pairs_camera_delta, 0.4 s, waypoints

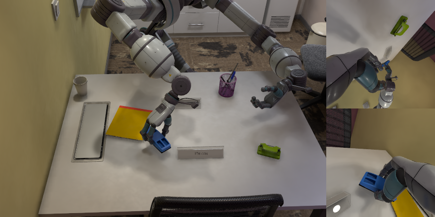R -28 123 1470, -11 79 60, -80 29 -52, 47, tips 21 23 153, 30 90 155, 6 92 154. L 445 -60 1553, -77 -12 -63, 45 -80 -40, 38, tips 21 -29 153, 30 -87 154, 6 -87 154. Camera 1148, 0 -75 -66

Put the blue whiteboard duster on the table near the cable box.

R: position x=-145 y=+49 z=-62 rotation rx=-0.9 ry=+9.2 rz=+8.4 grip=-15 thumb thumb_x=+2 thumb_y=+28 thumb_z=-7 index index_x=-1 index_y=-19 index_z=-5 middle middle_x=+0 middle_y=-11 middle_z=-3 | L: position x=+0 y=+0 z=+0 rotation rx=+0.0 ry=+0.0 rz=+0.1 grip=-1 thumb thumb_x=+0 thumb_y=+0 thumb_z=+0 index index_x=+0 index_y=+0 index_z=+0 middle middle_x=+0 middle_y=+0 middle_z=+0
